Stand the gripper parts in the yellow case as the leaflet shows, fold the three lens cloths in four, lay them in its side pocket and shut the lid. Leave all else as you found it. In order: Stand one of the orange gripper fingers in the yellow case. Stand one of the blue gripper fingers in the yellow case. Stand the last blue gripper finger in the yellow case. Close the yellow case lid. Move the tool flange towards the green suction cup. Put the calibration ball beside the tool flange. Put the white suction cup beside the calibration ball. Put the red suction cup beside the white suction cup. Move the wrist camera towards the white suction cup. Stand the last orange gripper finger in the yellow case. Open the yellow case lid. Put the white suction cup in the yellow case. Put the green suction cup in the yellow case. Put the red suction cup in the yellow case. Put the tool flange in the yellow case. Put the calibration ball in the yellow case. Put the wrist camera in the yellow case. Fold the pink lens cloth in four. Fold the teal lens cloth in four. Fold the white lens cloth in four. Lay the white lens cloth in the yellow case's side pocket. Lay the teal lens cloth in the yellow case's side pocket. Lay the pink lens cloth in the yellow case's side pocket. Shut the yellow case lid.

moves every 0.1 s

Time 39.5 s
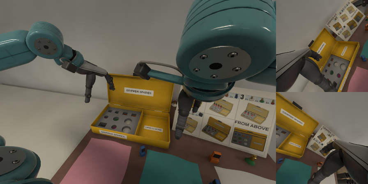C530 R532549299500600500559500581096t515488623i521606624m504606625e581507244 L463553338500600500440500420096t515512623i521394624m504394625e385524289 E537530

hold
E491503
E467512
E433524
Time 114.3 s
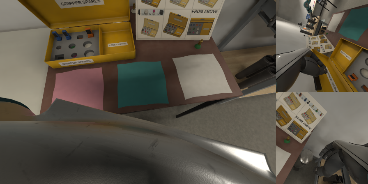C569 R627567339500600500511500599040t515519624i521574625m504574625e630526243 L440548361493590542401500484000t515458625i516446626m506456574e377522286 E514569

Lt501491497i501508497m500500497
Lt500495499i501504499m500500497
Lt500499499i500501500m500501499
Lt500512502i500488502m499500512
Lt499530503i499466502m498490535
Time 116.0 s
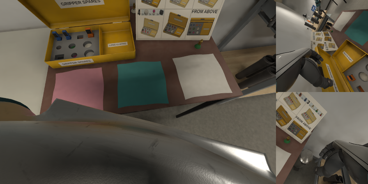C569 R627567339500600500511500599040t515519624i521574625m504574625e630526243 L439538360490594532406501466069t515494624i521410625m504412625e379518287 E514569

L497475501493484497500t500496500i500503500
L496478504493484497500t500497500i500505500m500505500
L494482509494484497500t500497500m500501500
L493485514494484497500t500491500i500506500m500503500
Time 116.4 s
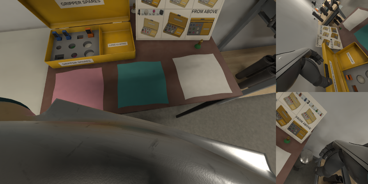C569 R627567339500600500511500599040t515519624i521574625m504574625e630526243 L437529361488597520417501444061t515490624i521414625m504415625e382514290 E514569

L492489520495484496500t500499500i500501500m500501500
L491493525497484496500t500503500e510489508
L490497529498484496500i500499500
L489497530498483497500
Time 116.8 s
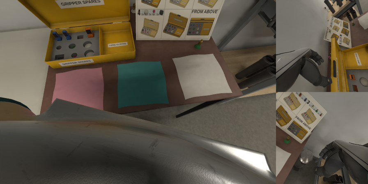C569 R627567339500600500511500599040t515519624i521574625m504574625e630526244 L433525371491599511432502426058t515489625i521416625m504416625e387510295 E514569

L489498532497483497500
L490498532498483496500t500501500
L489499531498484496500
L489498531498484497500
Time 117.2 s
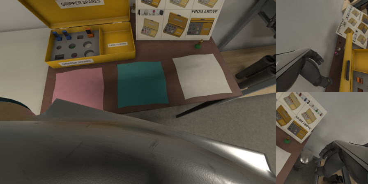C569 R627568339500600500511500599040t515519624i521574625m504574625e630526244 L428525384495600504453501412060t515490625i521416625m504416625e394507301 E514569

L489498530498484497500
L491498528499485497500
L492498523499488498500
L494499517499491499500
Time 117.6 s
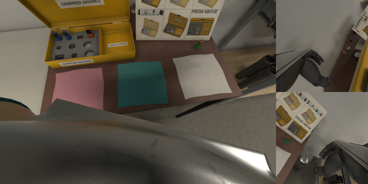C569 R627567339500600500511500599040t515519624i521574625m504574625e630526244 L424524395499600500473500404060t515491625i521416625m504416625e405504308 E514569

L497500510500495499500
hold
L499499501
hold
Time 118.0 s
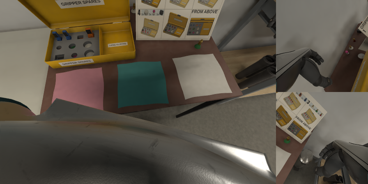C569 R627567339500600500511500599040t515519624i521574625m504574625e630526244 L424524398500600500477500403060t515491625i521416625m504416625e408504310 E514569

hold
hold
hold
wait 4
L508502496
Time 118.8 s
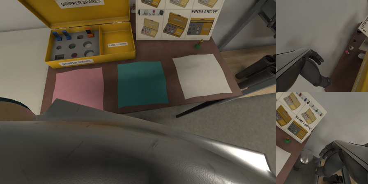C569 R627567339500600500511500599040t515519624i521574625m504574625e630526244 L424524398500600500477500403060t515491625i521416625m504416625e408504310 E514569

L517504492
L526505489e490500494
L531506487499499500500e493498494
L534507486e495498495
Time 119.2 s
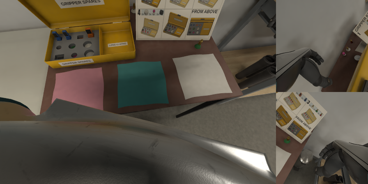C569 R627567339500600500511500599040t515519624i521574625m504574625e630526243 L434526394500600500477500403060t515491625i521416625m504416625e404504307 E514569

L533507485
L533507485
L533507486
L533510486
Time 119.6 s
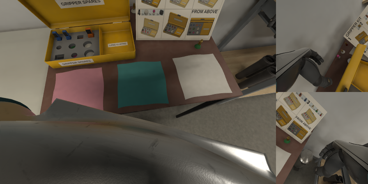C569 R627567339500600500511500599040t515519624i521574625m504574625e630526243 L448529388500600500478500402060t515491625i521416625m504416625e404503307 E514569

L530513486
L523521488
L515529491e496505500
L507532494e493508499
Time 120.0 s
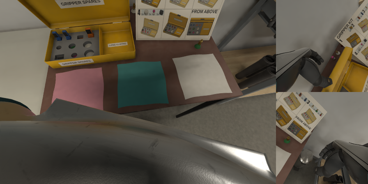C569 R627567339500600500511500599040t515519624i521574625m504574625e630526243 L458537383500600500478500402060t515491625i521416625m504416625e403505307 E514569

L502529496
L500523497
L500517498
L501509499
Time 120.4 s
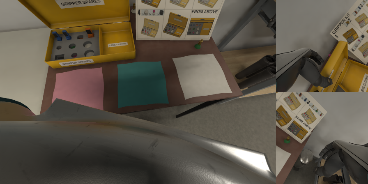C569 R627567339500600500511500599040t515519624i521574625m504574625e630526244 L459548381500600500478500403060t515491625i521416625m504416625e401509307 E514569

L500503500
hold
hold
L500500497
L500501493
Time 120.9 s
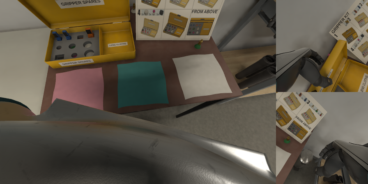C569 R627567339500600500511500599040t515519624i521574625m504574625e630526243 L459548381500600500478500403060t515491625i521416625m504416625e400510307 E514569

L501501490500501500500
L501502489
L502502488500501500500
L502502487500502500500
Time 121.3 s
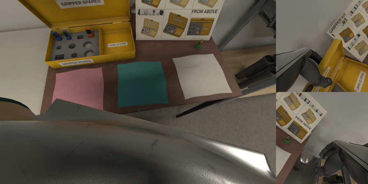C569 R627567339500600500511500599040t515519624i521574625m504574625e630526244 L459549376500600500477500403060t515491625i521415625m504416625e398510305 E514569

L502502487
L501502487500502500500
L501502487
L501503487499501500500
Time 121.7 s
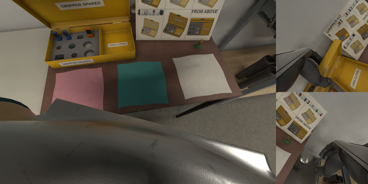C569 R627567339500600500511500599040t515519624i521574625m504574625e630526244 L460550371500600500474500403060t515491625i521416625m504416625e395511303 E514569

L502503488499501500500
L502504488500502500500
L501504487500502500500
L501505488e495499495
